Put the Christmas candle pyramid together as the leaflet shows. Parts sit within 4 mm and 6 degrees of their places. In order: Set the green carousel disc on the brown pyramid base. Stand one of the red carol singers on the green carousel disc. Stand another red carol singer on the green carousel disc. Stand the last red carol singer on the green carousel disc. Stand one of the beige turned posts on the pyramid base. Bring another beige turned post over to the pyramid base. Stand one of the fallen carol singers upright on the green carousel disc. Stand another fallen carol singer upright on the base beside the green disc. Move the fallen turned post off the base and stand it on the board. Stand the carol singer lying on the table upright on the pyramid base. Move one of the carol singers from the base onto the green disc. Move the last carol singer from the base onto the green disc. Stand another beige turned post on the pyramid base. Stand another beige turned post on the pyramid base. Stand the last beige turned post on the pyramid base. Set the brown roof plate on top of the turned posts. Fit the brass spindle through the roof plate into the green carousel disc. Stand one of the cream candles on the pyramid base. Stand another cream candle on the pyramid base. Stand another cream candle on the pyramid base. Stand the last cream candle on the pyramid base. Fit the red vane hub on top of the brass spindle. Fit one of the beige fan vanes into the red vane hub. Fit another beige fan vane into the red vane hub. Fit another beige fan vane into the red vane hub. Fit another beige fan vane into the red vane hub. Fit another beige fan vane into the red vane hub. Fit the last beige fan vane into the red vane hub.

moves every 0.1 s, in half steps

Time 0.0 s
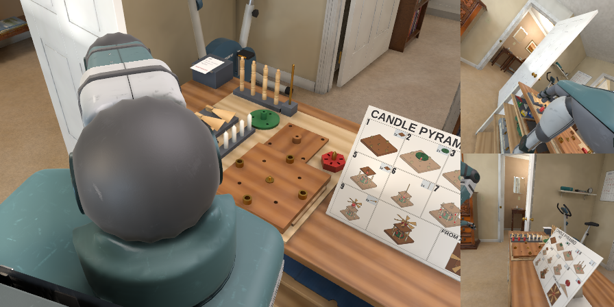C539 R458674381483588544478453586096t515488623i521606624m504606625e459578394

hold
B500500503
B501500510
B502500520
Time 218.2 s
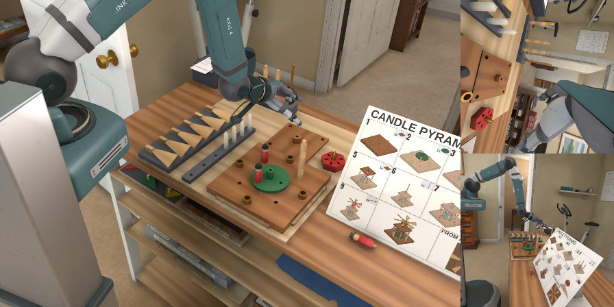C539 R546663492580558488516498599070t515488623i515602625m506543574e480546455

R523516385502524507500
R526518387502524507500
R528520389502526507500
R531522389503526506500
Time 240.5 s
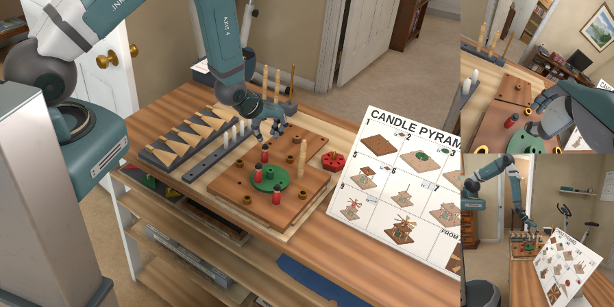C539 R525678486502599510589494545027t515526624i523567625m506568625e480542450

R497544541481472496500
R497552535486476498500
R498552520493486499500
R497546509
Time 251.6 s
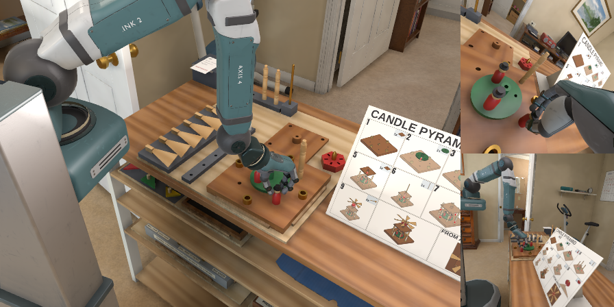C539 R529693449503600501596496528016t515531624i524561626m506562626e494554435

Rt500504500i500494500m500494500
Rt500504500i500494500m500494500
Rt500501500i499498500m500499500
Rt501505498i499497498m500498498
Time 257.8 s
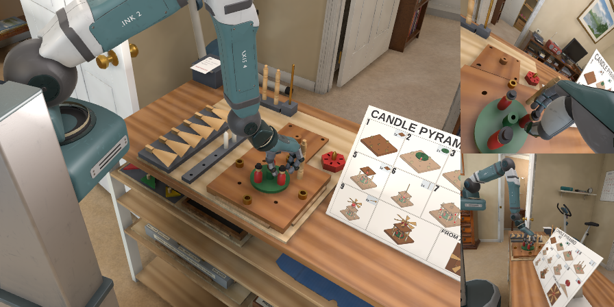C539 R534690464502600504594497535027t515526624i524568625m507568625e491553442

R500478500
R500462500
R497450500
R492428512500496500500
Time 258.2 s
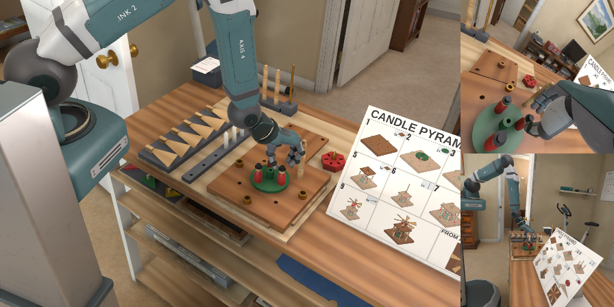C539 R534683464502600504594496535027t515526624i524568625m507568625e488546441

R482412525500492500500
R466418551500486497500
R453440576501478496500
R458464600501474496500
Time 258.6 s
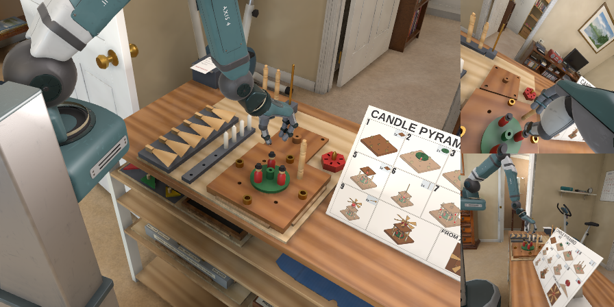C539 R528668473504600504590494544027t515526624i524568625m507568625e477533442

R471476613501474499500
R487482619501476499500
R494484620500478500500
R501486622500480500500
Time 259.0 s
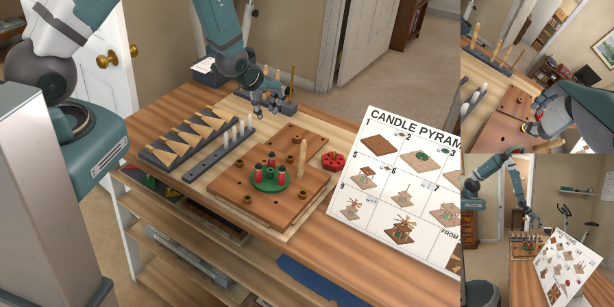C539 R524664497505600505581493559027t515526624i524568625m507568625e471533451

R506488621500482500500
R511488620500484500500
R512488621500484500500
R511490620501486499500
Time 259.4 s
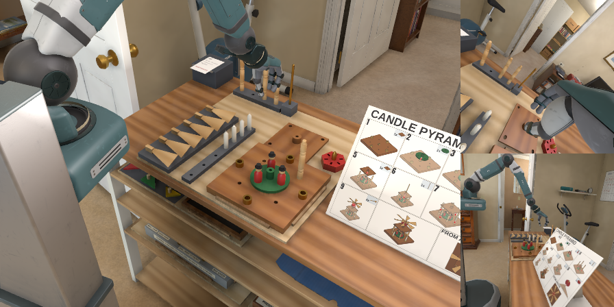C539 R527661521504600505573494568027t515526624i524568625m507568625e469539460

R509494619501486499500
R509496619501486499500
R509498619500488500500
R508500620501488499500
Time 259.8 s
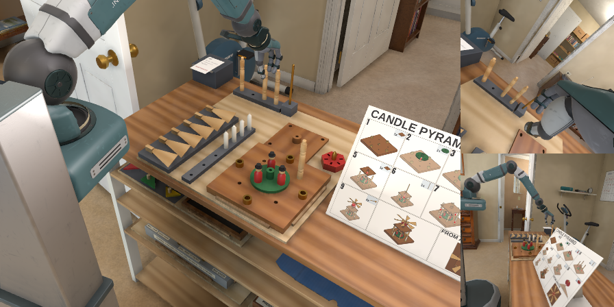C539 R529660545503600505566494575027t515526624i524568625m507568625e469549470

R505504620501488499500
R505512617501488499500
R505520614501490499500
R504536595503492497500
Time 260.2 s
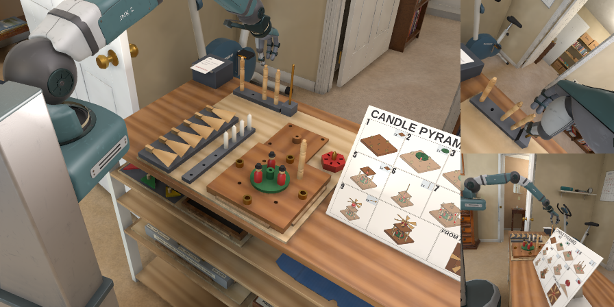C539 R530662570503600505559494580027t515526624i524568625m507568625e469568479

R502550571503494497500
R500562538
R502564513
R501556501501500499500
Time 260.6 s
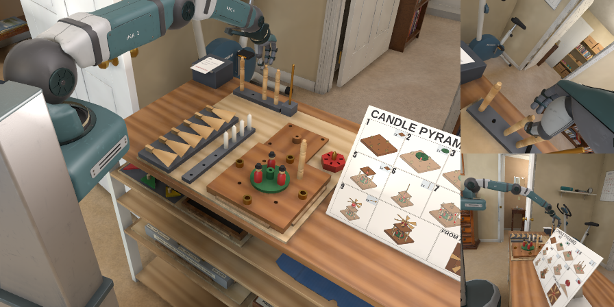C539 R530674579504600505557493582027t515526624i524568625m507568625e469589483

R501542499
R500524500
R500510500
R500502500
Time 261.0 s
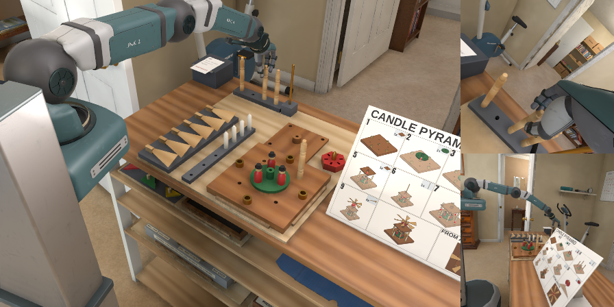C539 R530679579504600506557493582027t515526624i524568625m507568625e468595483

hold
hold
hold
hold
R503500500t500505500i500495500m500495500
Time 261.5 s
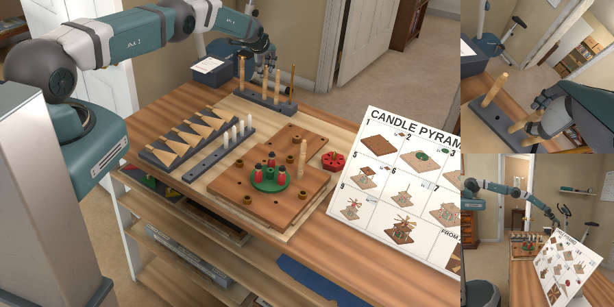C539 R530680579504600506557493582027t515526624i524568625m507568625e468595483

R504500498
Ri500495500m500495500
Rt500504500i500495500m500495500
Rt500504500i500495500m500495500
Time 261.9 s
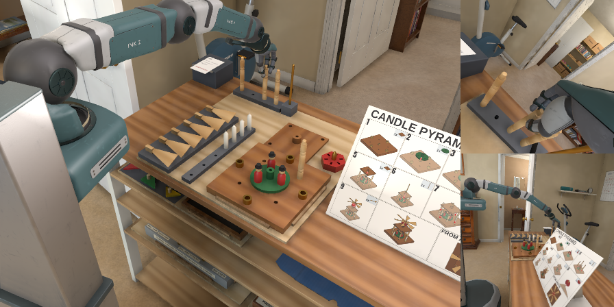C539 R531680579504600506557493582015t515531624i524561626m507561625e469596483

Rt500504500i500495500m500495500
Rt500504500i500495500m500495500
Rt500499500i500494500m500499500
Rt500504499i500498499m500498499
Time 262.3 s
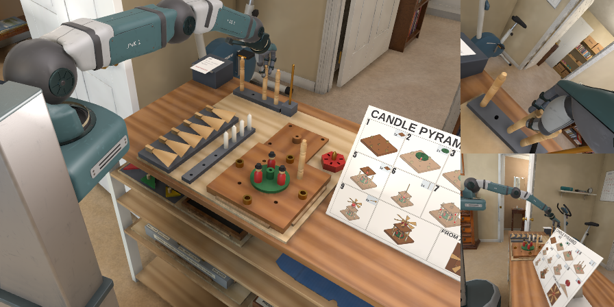C539 R531680579504600506557493582010t515532625i524556626m507558626e469596483

Rt501510497i499497498m499496498
Rt502515495i499497497m499495497
Rt501511497i499497499m499496498
Rt501510497i499495499m500495498
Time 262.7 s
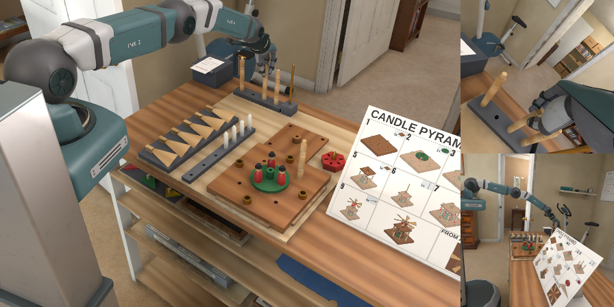C539 R531680579504600506557493582008t515535624i524558625m506558625e469596483

Ri499494498
Ri498493498m500494498
Rt501510497
hold
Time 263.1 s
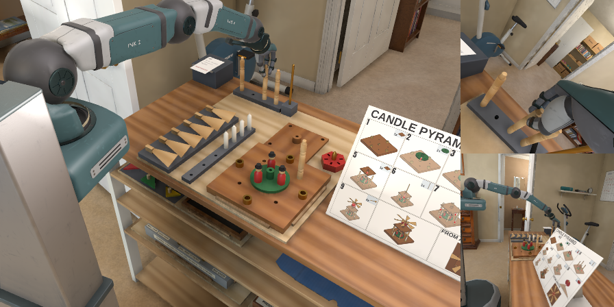C539 R531680579504600506557493582007t515535624i524557626m506557625e469596483

Rt501511497
R500498500
R500490500t501512496
R500478500i499493497
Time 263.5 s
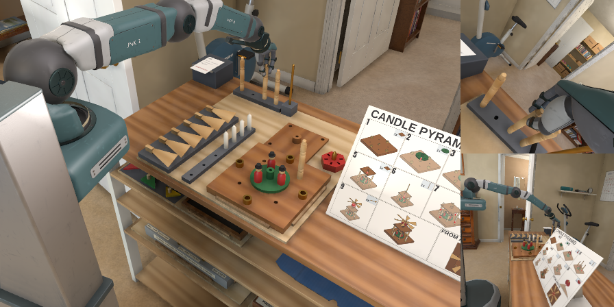C539 R531678579504600506557493582007t515535624i524557626m506557625e469595483

R500464500m500494497
R500452494
R499442475500502500500t501513496
R498438446499504501500
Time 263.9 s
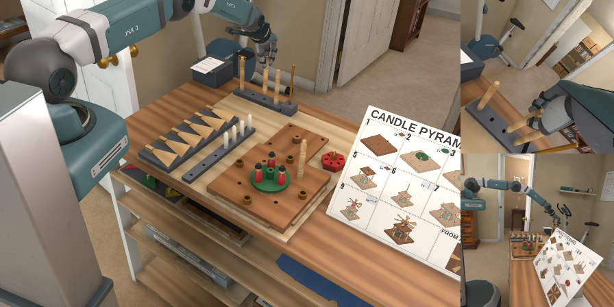C539 R531668576505600506558492581007t515535624i524557625m506557625e469583483

R498446415499508501500
R495458394500510500500t501514496i498493498
R494470384500510500500
R494476381499510501500
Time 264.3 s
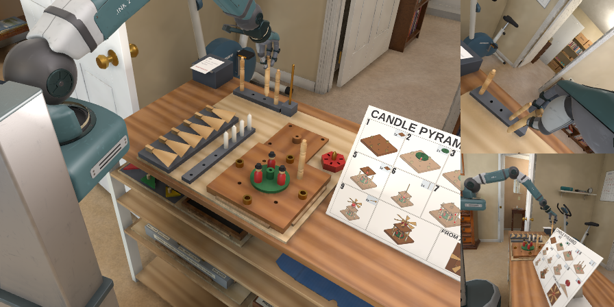C539 R530660554505600507563492577007t515535624i524557626m506557625e469557474

R494480381499512501500
R494480381499512501500
R495482380499512501500
R494484381497512500500
